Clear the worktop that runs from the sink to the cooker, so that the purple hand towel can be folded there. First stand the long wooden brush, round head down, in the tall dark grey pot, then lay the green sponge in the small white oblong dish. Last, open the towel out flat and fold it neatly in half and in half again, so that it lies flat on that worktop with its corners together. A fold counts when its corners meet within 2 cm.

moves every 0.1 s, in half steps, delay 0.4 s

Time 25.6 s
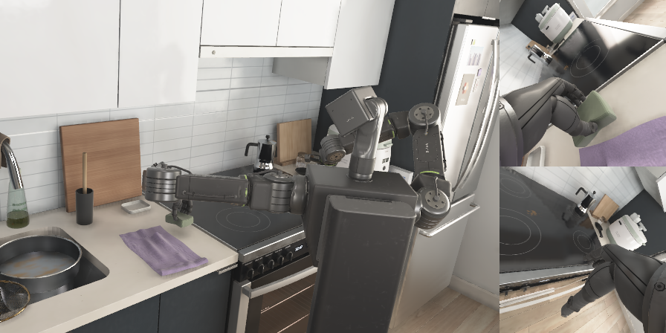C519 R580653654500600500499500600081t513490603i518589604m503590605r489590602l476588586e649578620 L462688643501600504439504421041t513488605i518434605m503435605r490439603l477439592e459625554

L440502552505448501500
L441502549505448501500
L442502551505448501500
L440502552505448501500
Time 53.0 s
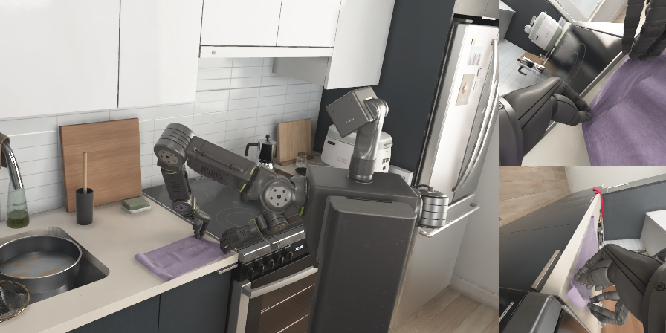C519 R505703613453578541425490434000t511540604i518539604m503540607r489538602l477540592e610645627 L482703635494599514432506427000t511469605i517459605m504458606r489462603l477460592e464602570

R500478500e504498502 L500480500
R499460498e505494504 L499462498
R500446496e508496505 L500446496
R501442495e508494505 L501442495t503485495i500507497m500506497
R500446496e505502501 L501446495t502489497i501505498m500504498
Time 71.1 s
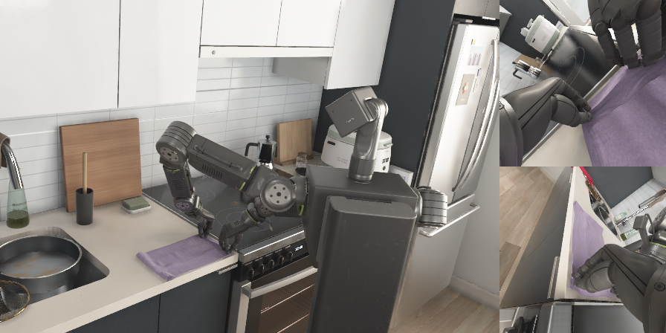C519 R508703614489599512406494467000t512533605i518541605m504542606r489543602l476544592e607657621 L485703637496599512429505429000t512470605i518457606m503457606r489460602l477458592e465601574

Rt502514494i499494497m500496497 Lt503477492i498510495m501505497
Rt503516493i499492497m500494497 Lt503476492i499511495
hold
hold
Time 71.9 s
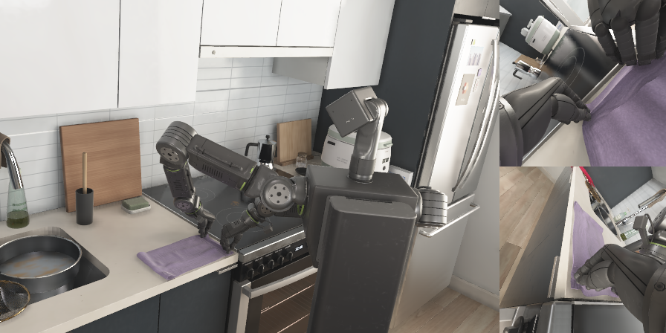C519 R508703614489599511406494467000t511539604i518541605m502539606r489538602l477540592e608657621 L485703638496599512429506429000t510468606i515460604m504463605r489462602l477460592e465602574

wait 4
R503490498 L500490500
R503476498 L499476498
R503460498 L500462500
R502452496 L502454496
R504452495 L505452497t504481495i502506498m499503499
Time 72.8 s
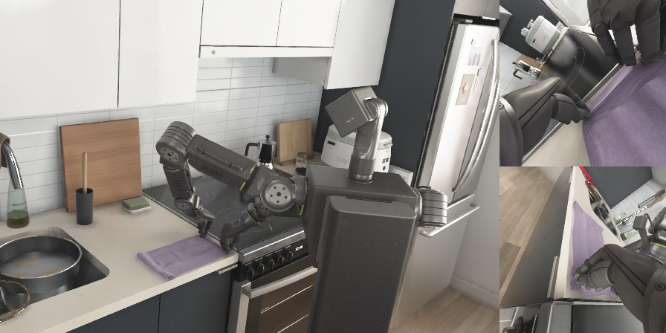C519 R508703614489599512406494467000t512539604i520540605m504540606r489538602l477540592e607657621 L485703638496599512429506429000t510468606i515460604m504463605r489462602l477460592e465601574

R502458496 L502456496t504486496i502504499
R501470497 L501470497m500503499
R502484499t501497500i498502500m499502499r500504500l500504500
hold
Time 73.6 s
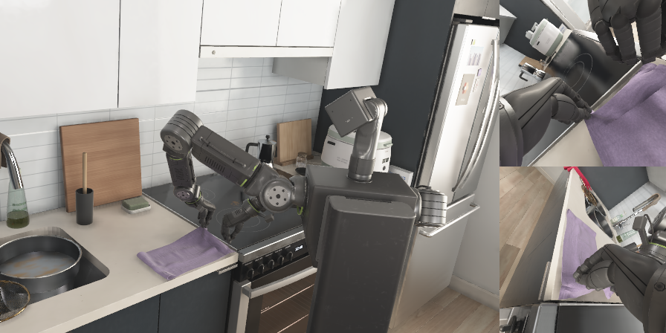C519 R508693614490599511406494467000t512538604i519542605m503541606r489539602l477541592e608653623 L485693638496599512429506429000t511466606i518461604m503461606r489462602l477460592e468593572

Rt501502499i500497499
Rt501501499m500499500
Ri500498499
Rt501502499
Rt501504499i500497499
Rt501503499i500498499
R502502499507498500500t501497500i500502501m500504500r500504500l499505500
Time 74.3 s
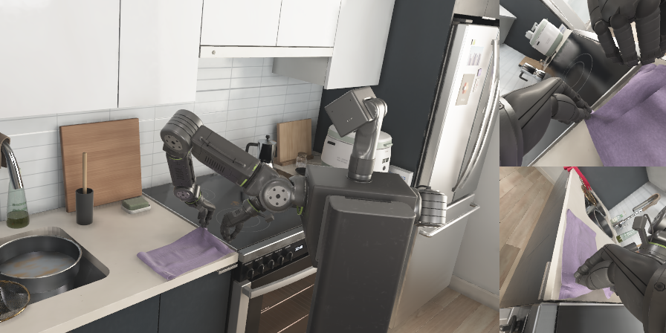C519 R508693614490599511406494467000t511537604i518543606m503542606r489542602l477544592e608653623 L485693638496599512429506429000t511466606i518461604m503461606r489462602l477460592e468592572

R500508500514496503500t500488501i500510501m500511501r500511500l498510500
R500514500524492504500t500483500i500515500m500513500r500515500l500511500
R501516502526492505500i499514500m500512500l501511500
R501516502525492503500t500492500l501508500
R501512502521494504500i499503499e500508496
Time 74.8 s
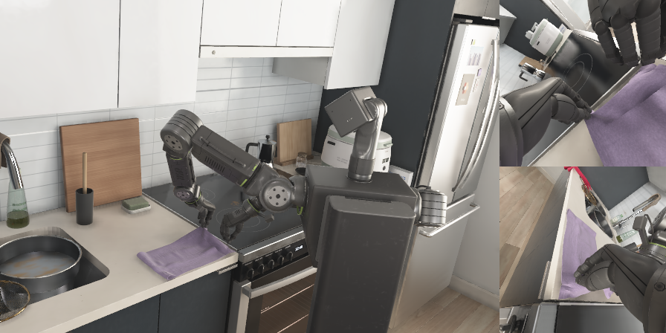C519 R508694614490599512406494467000t512537604i519544606m503543605r489543602l477545592e608653623 L485693638496599512429506429000t511466606i518461604m503461606r489462602l477460592e468592572

Re497510495
Rt501500501i500498499
Rt501501500
R501500497
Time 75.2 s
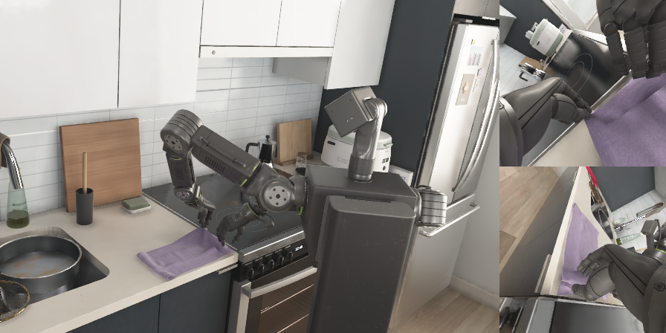C519 R507696615486596525408497462025t512521604i518560607m503557606r489558602l477559592e608653623 L485693638496599512429506429000t511466606i518461604m503461606r489462602l477460592e468592572

R501508497
R501518497e497520488
R503526498
R503530498
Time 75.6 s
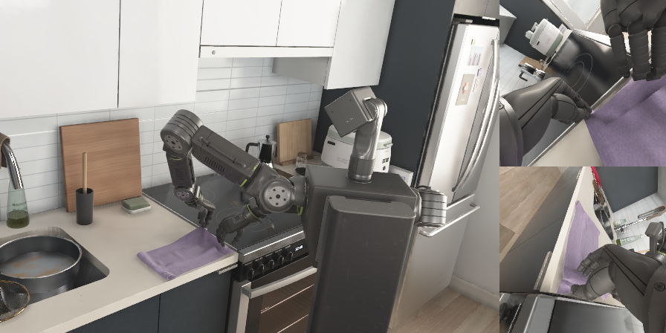C519 R507697616485595529408498461025t513521605i518558606m503558606r489558602l477560592e608654623 L485693638496599512429506429000t511466606i518461604m503461606r489462602l477460592e468593572

R503530498
R503526498e499524487
R502518499e497520488
hold
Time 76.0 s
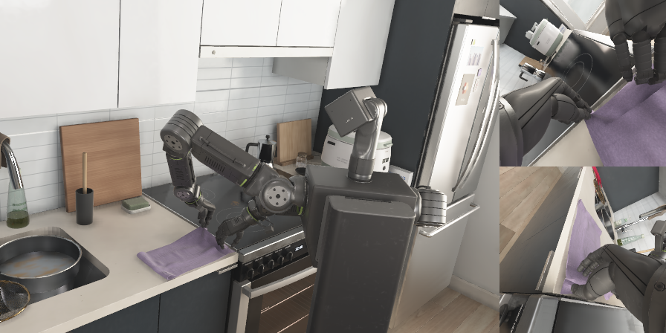C519 R507700616485595529408498461024t513521604i518558606m503558606r489558602l477560592e608656621 L485693638496599512429506429000t511466606i518461604m503461606r489462602l477460592e468592572

hold
Rt500502500i500497500m500496499r500496500l500497500 L502498499
Rt500504500i500495500m500494499r500495500l500495500
Rr500495500l500495500
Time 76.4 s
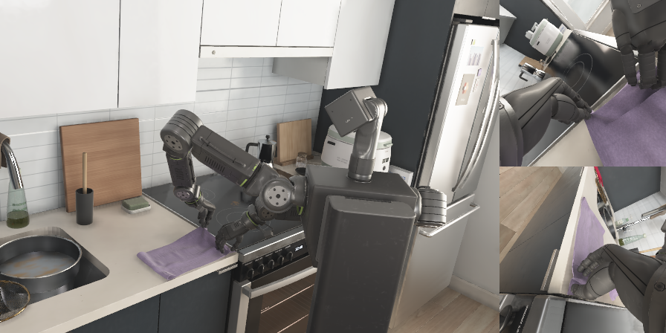C519 R507703615485595529408497461024t513521604i518557605m503558606r489558602l477560592e608659620 L485693638496599512429506429000t511466606i518461604m503461606r489462602l477460592e468592572

Rt500504500m500497500l500496500
Rt500502499i500497499m501500500r500495500l500495500
Rt500506499i500495499m500499500r500495500l500495500
Rt501509497i500492498m500498499
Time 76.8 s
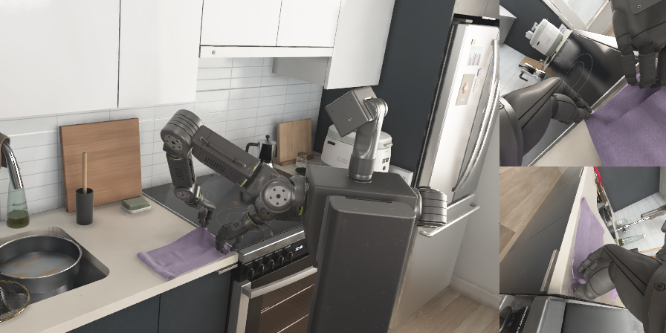C519 R507703615485595529408497461018t513524604i517556605m503554605r489554602l477556592e608660619 L485693638496599512429506429000t511466606i518461604m503461606r489462602l477460592e468593573

hold
Rl500499500
Rt500502500m500499500
hold
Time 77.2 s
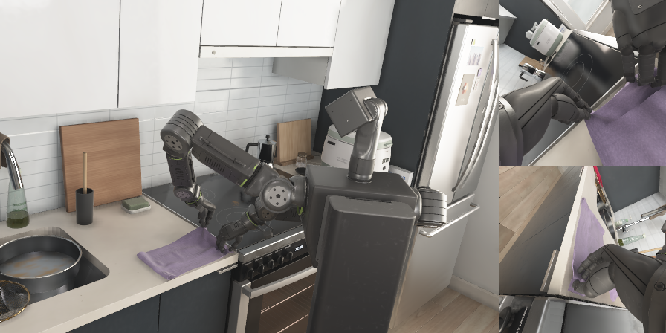C519 R507703615484595529408497461013t513529603i517555605m504552605r489549602l476551592e608660619 L485693638496599512429506429000t511466606i518461604m503461606r489462602l477460592e468592573

Rm500499500r500499500
Rt500501500i500495499m500498500r500498500l501498500
R504504500t500502500
R504502500
Ri500495499m500499500r500499500l500499500
Rt500502499i500495499m500499500r500499500l500499500
Ri500495499m500498500r500498500
R504502500t500503499l500499500
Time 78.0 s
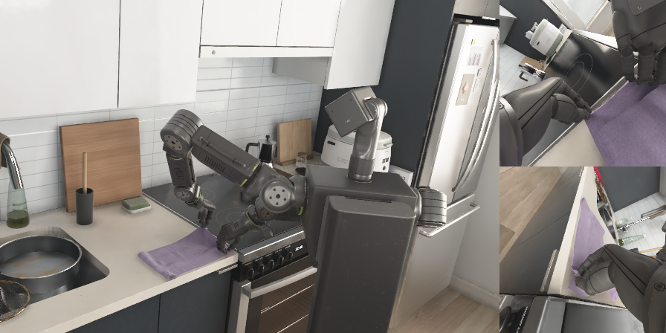C519 R507703615485595529408497461002t513535602i517550605m503548604r489546602l477548592e608660619 L485693638496599512429506429000t511466606i518461604m503461606r489462602l477460592e468592573

hold
Ri501495499l500499500
hold
Rr500499500l500499500
Rt500504499i500495499m500498500
R504500500
R506488499i500495498l500499500
R506474499t500505498i500494498m500498499r500499500
R508460498t500506498l500499500
R508454498t500503499i499496499
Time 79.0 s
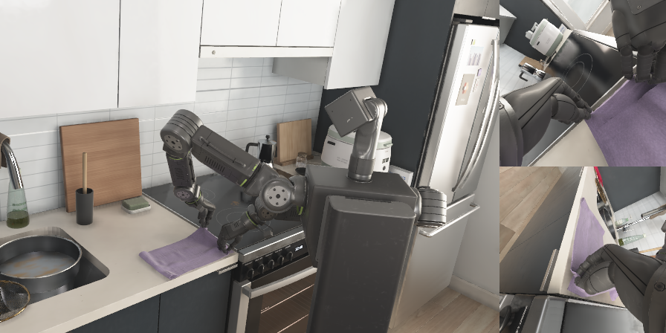C519 R507703616485595529408497461000t513535603i518548605m503547605r489543602l477545592e608660619 L485693638496599512429506429000t511466606i518461604m503461606r489462602l477460592e468592573

R508454498t499500500i500497499m500499500
R506460499
R503472498
Rt500501500
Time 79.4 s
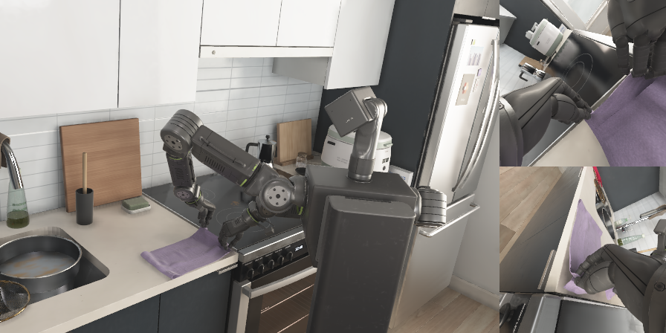C519 R507699616485595529408498461000t513535603i518548605m503546605r489542602l477544592e608659620 L485693638496599512429506429000t511466606i518461604m503461606r489462602l477460592e468592573

hold
Rr500499500
R503498498l500499500
hold
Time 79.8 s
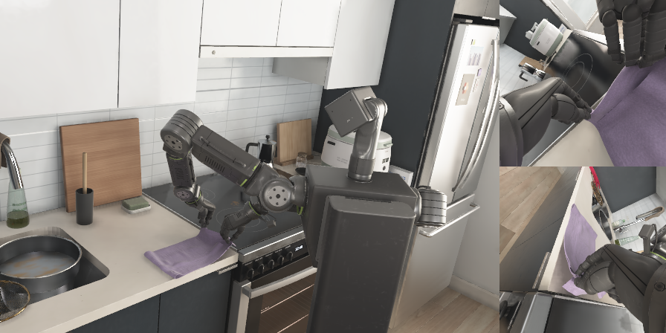C519 R508694616485595529408498461000t513533603i518547605m503546605r489542602l477544592e609656622 L485693638496599512429506429000t511466606i518461604m503461606r489462602l477460592e468592572

R502490496501498506500 L502490496502498499500
R502478496504494514500 L500478496506496499500
R500462493508488525500 L498462492513494499500
R502450492512484535500 L497448490518492499500
R501440490511482542500 L497438488522490498500
R501436490513482546500 L495434487524490497500
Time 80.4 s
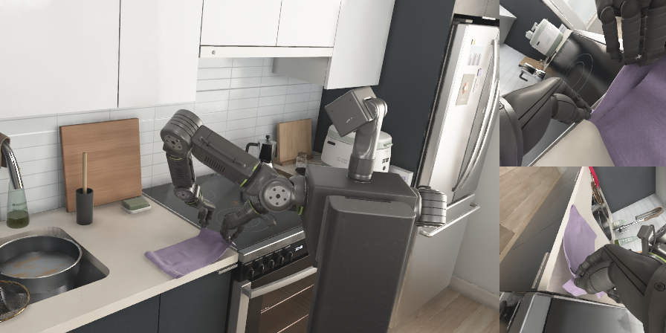C519 R508693616485595529408497461000t513533604i518547605m503546605r489541602l477543592e609656622 L485693638497599512430506429000t511466606i518461604m503461606r489462602l477460592e468592572

R499432491512482547500t500503499e540500516 L495428487526490496500t503487496i499505498
R498426489512480547500t500504499i499497500e537482522 L492424486526490496500t503485496i499506498
R498418489510478548500t500505498i499496499e532474523 L492416486529490494500t503483494i499507497m500505497
R498412489507478547500t501506498m500498499 L491408485531492493500t503485496i499506498m500504498
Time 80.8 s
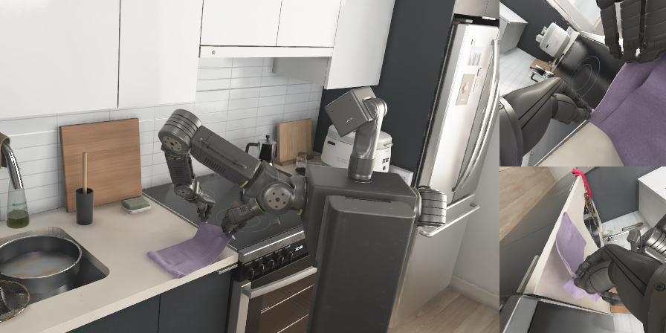C519 R507686615468589532413485453000t513533604i518547605m503546605r489541602l477543592e614657624 L484686637497598520432513427000t511466606i518461604m503461606r489462602l477460592e468590564

R496400489505478548500t501508497i500495498r500499500 L490398483534494491500t503484495i499507497
R492388486503478547500 L486386480537496487500t503484494i499508496m501505497
R489376486501478544500 L485374479540498485500t504482493i499509496
R489366486497480542500 L482364478541500483500t503481493m501506497
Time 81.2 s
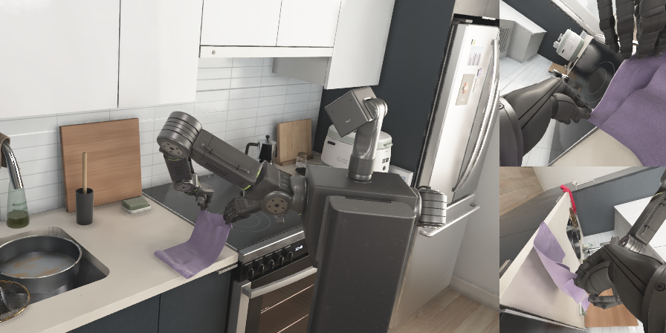C519 R506675614443576533424468443000t513534604i518546605m503546605r489541602l477543592e620656627 L483674636497594534437524426000t511465606i518460605m503461606r489462602l477460592e469589550

R487358487496482535500 L482358478542502480500m502506497e537490433
R486354485491486528500 L480354479540504478500t503484494
R485352483489490521500 L483354480539508476500t501503500i497495502m501498499r500496500l500496500
R484352481486494515500 L481354481538510475500
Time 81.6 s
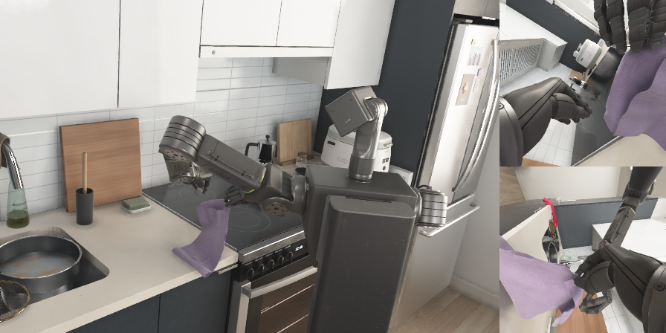C519 R504657612423558526442452434000t513534603i518546605m503545605r489540602l477543592e623650630 L481657634502586551441542431000t511462605i519463604m502460606r489462602l477460592e473587536

R483352480485498509500 L480354479536510474500
R483352480485502502500t500504499i499496499e482394478 L480354479533512473500
R485350479485506498500t500502500i499497499m500499500e484364461 L481352481528512474500t502502500i500499500
R486350480485512495500e487336440 L483352482526514470500t502502500i501499500m500501500e497516490
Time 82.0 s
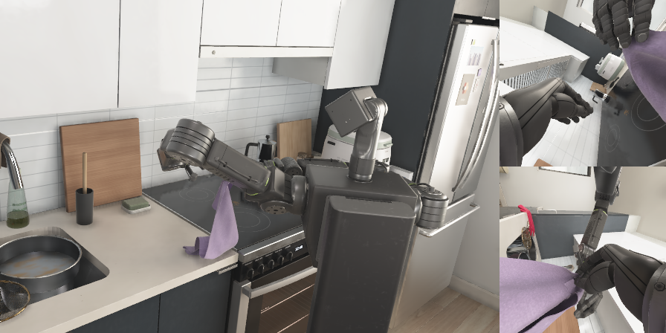C519 R501634610412545517457441432000t513534603i518547605m503545605r489540602l477543592e622627634 L478634631511572568446562443000t512460605i520462604m504460606r489461602l477459592e479586526

R485348479486516492500t501503499l500499500e489326420 L483352482522514471500t501501500e490520495
R483348480488522488500t501505499i500496499e487338405 L484352481519514470500t501499499i501500500e486522499
R482348478492526486500t501506498m500498499 L483354482516512472500m500501499e481522504
R482352478493528485500t501505499 L484356484514510473500e486512511
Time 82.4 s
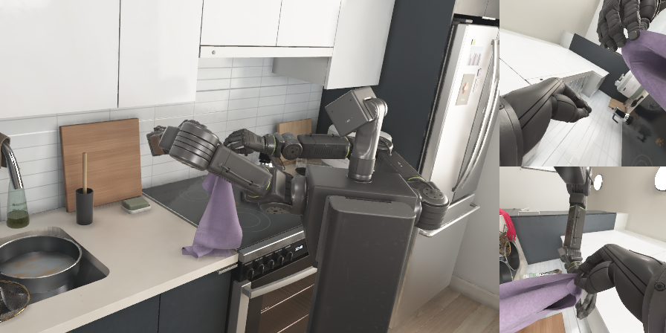C519 R498614607411543513459435436000t513534603i518547605m503545605r489540602l477543592e619607631 L475614629523558578453577457000t510461604i518459605m503457606r489458602l477456592e482586521

R487368478497528488500t501506498i500495498r500499500l500499500 L486370485511508475500i500499501
R490392480498524489500t501508497i500494498 L490394487507506480500
R496426486500518493500t501509497m501497499 L495426491503504486500
R499458491i499493498 Lt500500499i501499500m499500500
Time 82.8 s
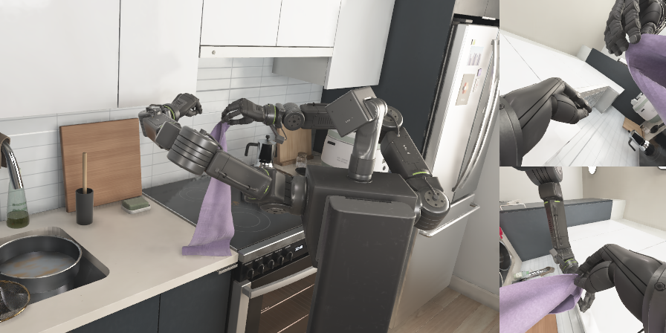C519 R495587605416550519448433446000t513534604i518546606m503545605r489540602l477542592e618581618 L472588626538543582464589471000t511461603i519460605m503458606r489458602l477456592e480589520

L502480499502502496500
R502494499
Rt501510496 L503498501
Li500499501
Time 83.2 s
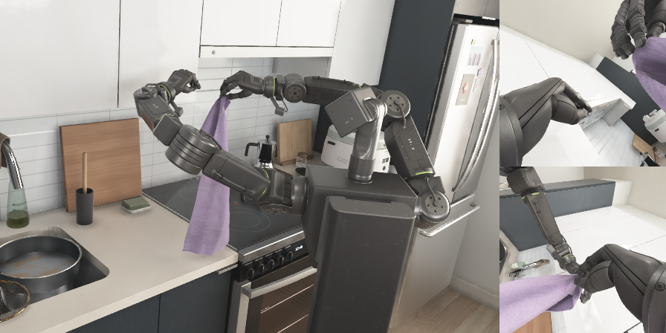C519 R493569602423556529437436455000t513534604i518546606m503544605r489540602l477541592e615568604 L470570624546534582474593476000t511460603i519459605m503458605r489458602l477456592e480588522

Lm501500500
L503498498
L503498498
Lm500501500
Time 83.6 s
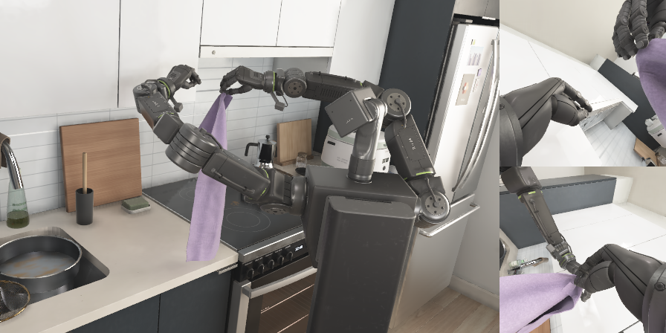C519 R492567602424557531436437456000t513533604i517546606m504544605r489539602l477541592e615567602 L469567624547533582475594477000t511461602i520459605m502457606r489458602l477456592e479588523

hold
L505500497
hold
L505498497
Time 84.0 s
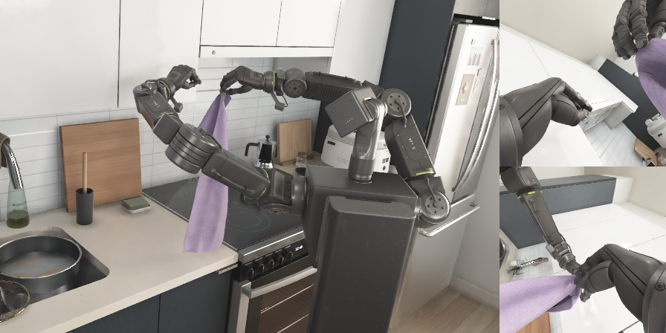C519 R492567602423557531436437456000t513534604i517546606m504544605r489539602l477541592e615567602 L470567624547533582475594477000t511461602i520458606m502457606r489458602l477456592e479588523

hold
Li500501500
hold
hold
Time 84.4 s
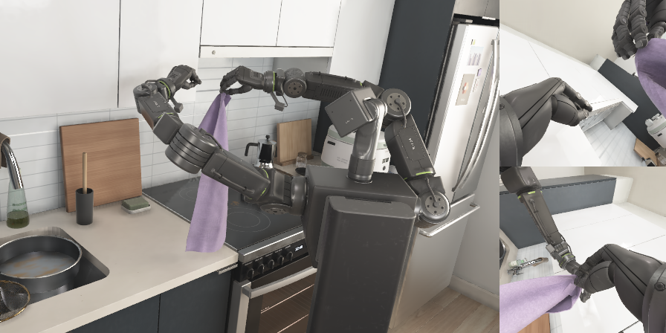C519 R492567602423557531436437456000t513534604i517546606m504544605r489539602l477541592e615567602 L470568624547533582475594477000t511461602i520458606m502458606r489458602l477456592e479588523

Lt500499500
hold
hold
Lm501501499
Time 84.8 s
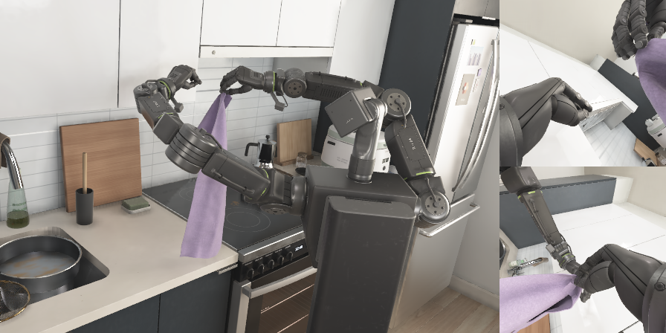C519 R492567602423557531436437456000t513534604i517546606m504544605r489539602l477541592e615567602 L470567624547533582475594477000t511461602i520459605m502458606r489458602l477456592e479588523

hold
hold
hold
hold
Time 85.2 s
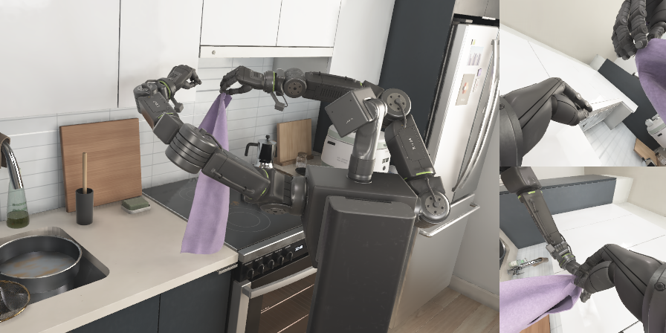C519 R492567602423557531436437456000t513534604i517546606m504544605r489539602l477541592e615567602 L470567624547533582475594477000t511461602i520459605m502458606r489458602l477456592e479588523

hold
hold
Lm500501500
hold
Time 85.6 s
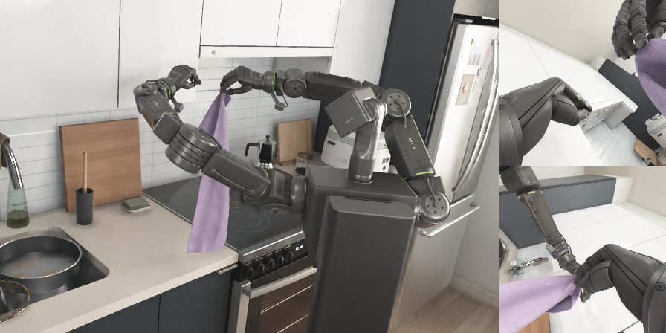C519 R492567602423557531436437456000t513534604i517546606m504544605r489539602l477541592e615567602 L470567624547533582475594477000t511461602i520459605m503457605r489458602l477456592e479588523

hold
hold
hold
hold
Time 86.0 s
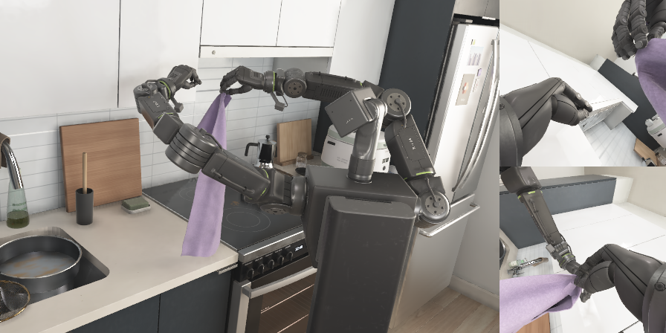C519 R492567602423557531436437456000t513534604i517546606m504544605r489539602l477541592e615567602 L470567624547533582475594477000t511461602i520459605m503457606r489458602l477456592e479588523

hold
hold
hold
hold
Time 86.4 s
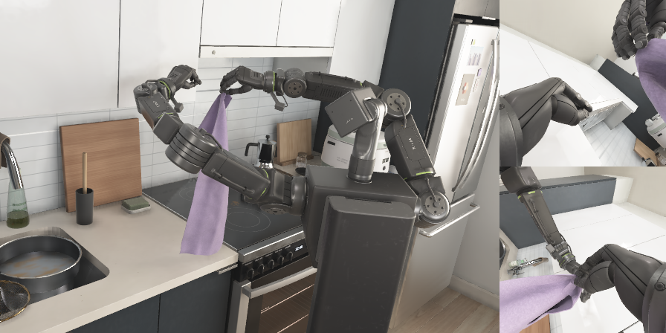C519 R492567602423557531436437456000t513534604i517546606m504544605r489539602l477541592e615567602 L470567624547533582475594477000t511461602i520459605m503457606r489458602l477456592e479588523

hold
hold
Li500499500
Lt500500499
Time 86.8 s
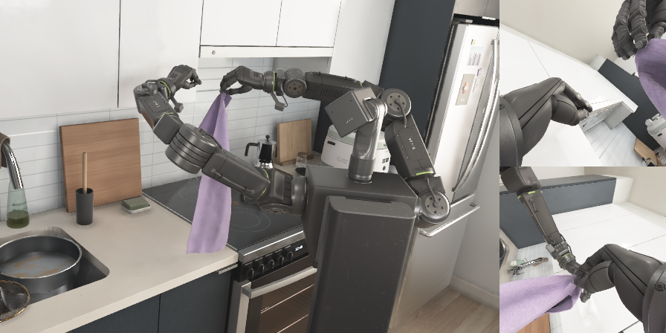C519 R492567602423557531436437456000t513534604i517546606m504544605r489539602l477541592e615567602 L470567624547533582475594477000t511461602i520459605m503457606r489458602l477456592e479588523

hold
hold
Lt500499500
hold
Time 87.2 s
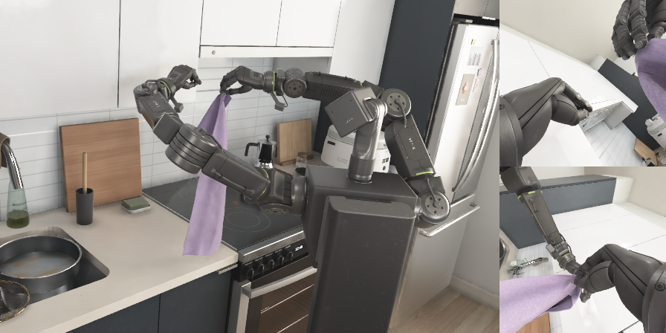C519 R492567602423557531436437456000t513534604i517546606m504544605r489539602l477541592e615567602 L470567624547533582475594477000t511461602i520459605m503457606r489458602l477456592e479588523

Lt500499500
hold
hold
Li501498501
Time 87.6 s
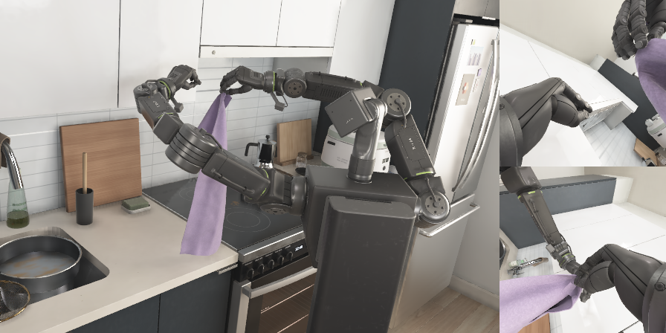C519 R492567602423557531436437456000t513534604i517546606m504544605r489539602l477541592e615567602 L470567624547533582475594477000t511462602i519460605m503458606r489458602l477456592e479588523

hold
hold
hold
hold
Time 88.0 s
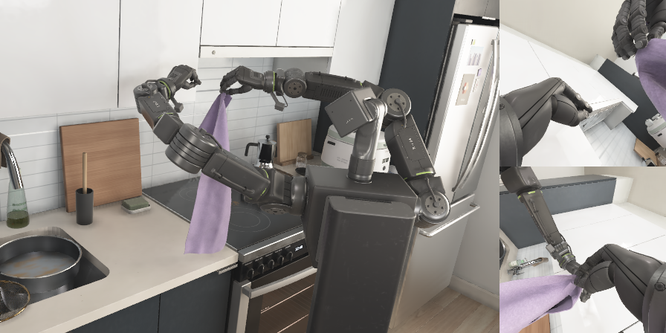C519 R492567602423557531436437456000t513534604i517546606m504544605r489539602l477541592e615567602 L470567624547533582475594477000t511462602i519460605m503458606r489458602l477456592e479588523

hold
hold
hold
Li499500500
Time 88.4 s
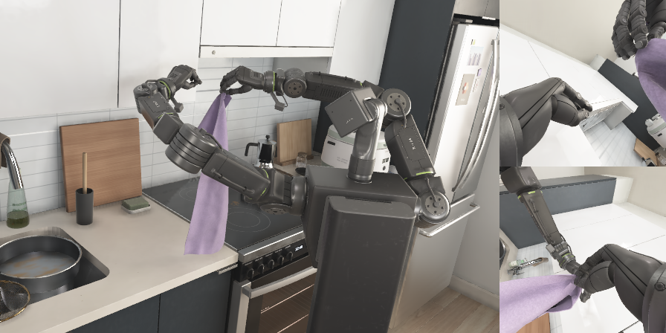C519 R492567602423557531436437456000t513534604i517546606m504544605r489539602l477541592e615567602 L470567624547533582475594477000t511462602i520458606m503458606r489458602l477456592e479588523

Lt499500500
hold
Li500501500
hold
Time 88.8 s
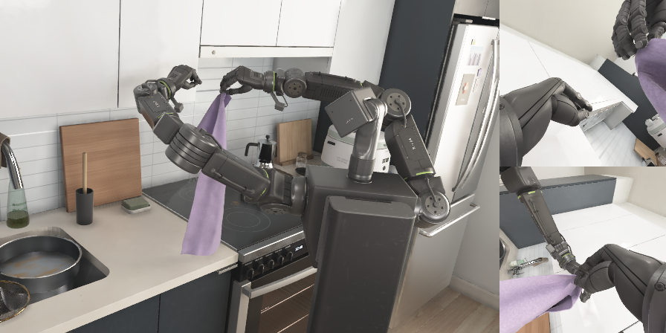C519 R492567602423557531436437456000t513534604i517546606m504544605r489539602l477541592e615567602 L470567624547533582475594477000t511462602i520458606m503458606r489458602l477456592e479588523

hold
hold
hold
hold
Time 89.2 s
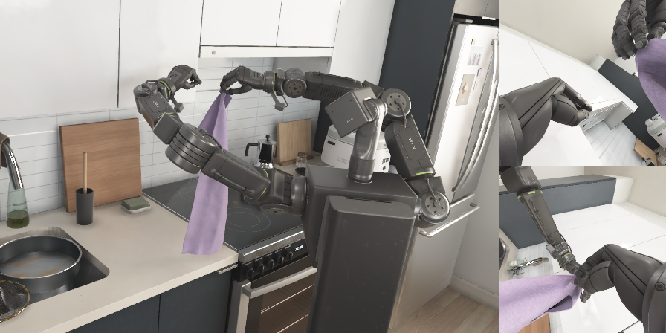C519 R492567602423557531436437456000t513534604i517546606m504544605r489539602l477541592e615567602 L470567624547533582475594477000t511462602i520458606m503458606r489458602l477456592e479588523

L495522491496500493500t499502500i500499500m500498500r500498501l499498500
L485550483489502486500t499514502i500488502m499487501r499488502l497489502
L475582473483502475500t499530502i500474502m499477501r499474501l499479502
L469606465477502469500t500532501i500474501m500473500r500473499l500474500
L466620460474502464500i499478499m501480499l501483498
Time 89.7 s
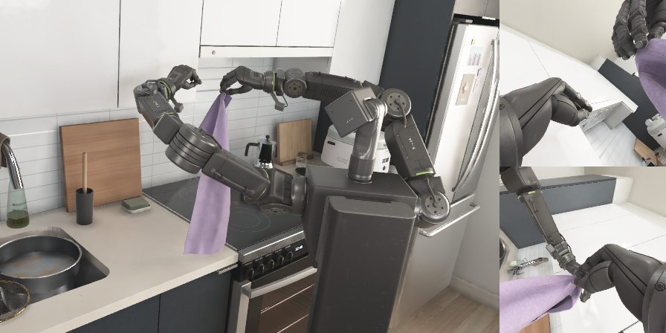C519 R492567602423557531436437456000t513534604i517546606m504544605r489539602l477541592e615567602 L470567624547533582475594477000t511462602i520458605m503458606r489458602l477456592e479588523

L467626457471502464500t501510499i498489498r501491499l501489497
L469628456469500465500t501503500l501495498e500530477
L471628455468498466500t501501500e499528479
L474628453468496466500
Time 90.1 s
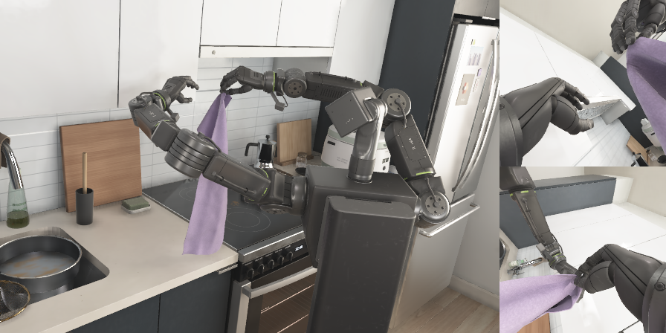C519 R492567602423557531436437456000t513534604i517546606m504544605r489539602l477541592e615567602 L466578621551533579485594470037t510486604i520437608m502437607r488435604l475436594e479591520

L477630451468496466500
L482630450466494467500t501499501
L486630450466492467500
L490628448464490468500
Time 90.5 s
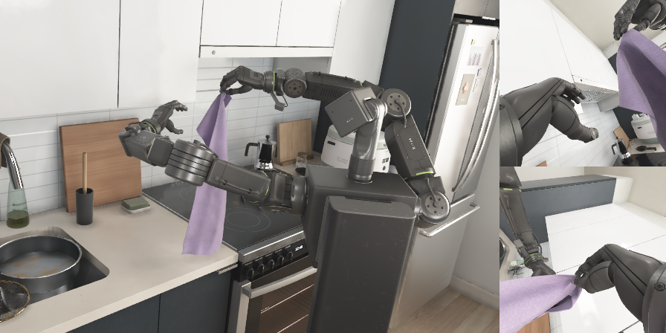C519 R492567602423557531436437456000t513534604i517546606m504544605r489539602l477541592e615567602 L461598614558534574504590456057t511496604i518426606m503426606r489427603l476425591e480595516

L496628446464490468500
L500626446464488468500
L505626446464488468500
L511624444464486470500
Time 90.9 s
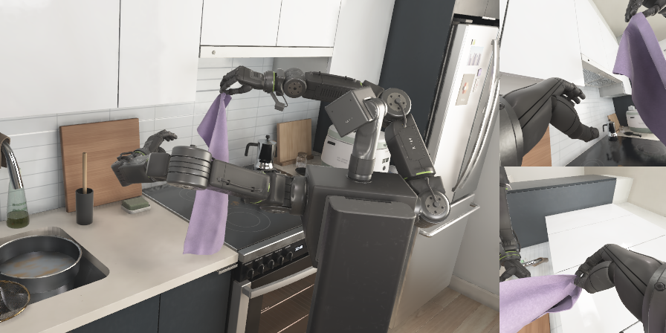C519 R492567602423557531436437456000t513534604i517546606m504544605r489539602l477541592e615567602 L457619607563535570522578441057t512496604i518426606m503426606r489426603l476425591e480597514

L515622444464486470500
L523618444464484470500
L527616444464484470500
L533616445464482470500
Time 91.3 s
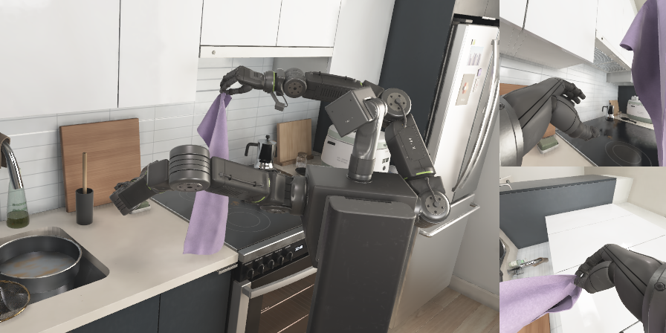C519 R492567602423557531436437456000t513534604i517546606m504544605r489539602l477541592e615567602 L456640598565536567539560430056t512495605i518426606m503426606r489426603l476425591e480597514

L537614445465482472500
L542610445466482474500
L544602448467482476500
L541586455472486480500
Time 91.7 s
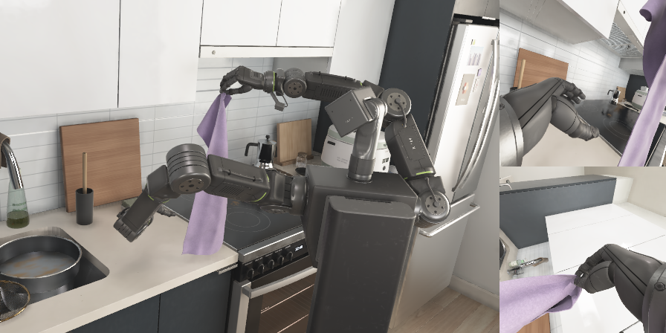C519 R492567602423557531436437456000t513534604i517546606m504544605r489539602l477541592e615567602 L459659590565538566554538425056t512495605i518426606m503426606r489426603l476425591e479598515

L533566466476488484500
L522540478
hold
hold
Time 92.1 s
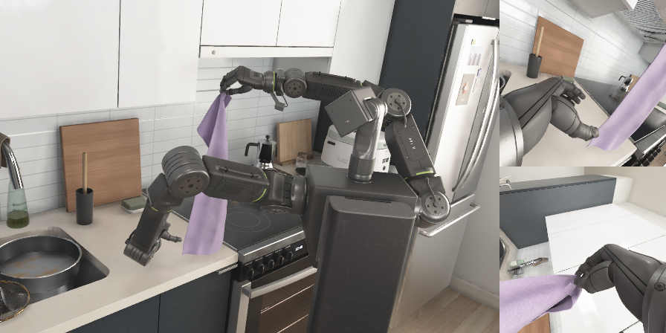C519 R492567602423557531436437456000t513534604i517546606m504544605r489539602l477541592e615567602 L464675582565539565564517426056t512495605i518426606m503426606r489426603l476425591e478600516

hold
hold
hold
hold
